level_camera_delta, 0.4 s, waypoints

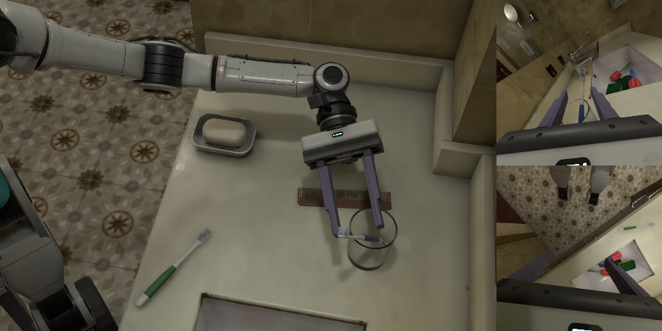R -343 728 251, 0 100 0, 83 0 55, 128. L 149 894 524, 12 25 -96, -94 35 -2, 58. Camera 1017, -3 81 59, 100 3 0

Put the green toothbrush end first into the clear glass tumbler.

L470494534519510501486
